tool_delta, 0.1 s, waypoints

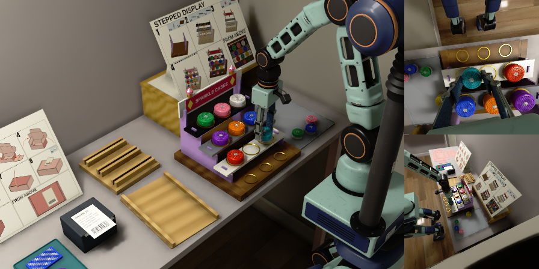R 197 1080 1434, 0 100 0, -60 0 -80, 54. Base. Camera 1206, -1 61 79, 100 1 0

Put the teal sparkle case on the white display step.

R486540504500500480497 B499500500
